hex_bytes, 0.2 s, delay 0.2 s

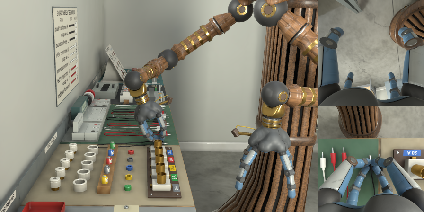R 16 555 1557, 41 91 1, -63 29 -72, 13, tips 0 -14 177, 12 0 176, 2 19 177, -18 -2 177. L 363 526 1112, 0 100 0, -47 0 88, 195, tips 0 110 179, 110 0 179, 0 -110 179, -110 0 179. Base. Camera 576, 1 25 97, 100 -3 0

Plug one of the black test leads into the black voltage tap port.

88A81E77687180077DF5180080080081680681980382580E7E17FD80F800800800800800800000800800800800800800800800800800800800800800800
